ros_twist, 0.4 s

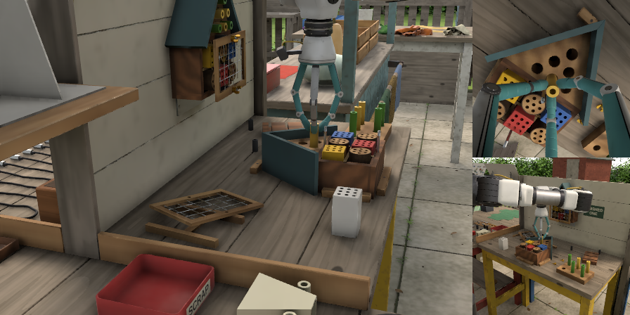R 455 -310 968, 0 -1 -100, -32 -95 1, 13, tips 0 -12 199, 12 8 199, -11 7 199. Base. Camera 738 821 1310, -9 -94 -34, -99 10 -2

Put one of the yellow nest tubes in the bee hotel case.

twist: {linear: {x: 0.000, y: -0.003, z: -0.026}, angular: {x: 0.00, y: 0.00, z: 0.00}}
gripper: {position: 0.000}
thumb: {thumb_x: 0.000, thumb_y: -0.003, thumb_z: 0.002}
index: {index_x: -0.003, index_y: 0.003, index_z: 0.000}
middle: {middle_x: 0.002, middle_y: 0.004, middle_z: 0.001}
cmd_vel: {linear: {x: 0.000, y: 0.000}, angular: {z: 0.000}}
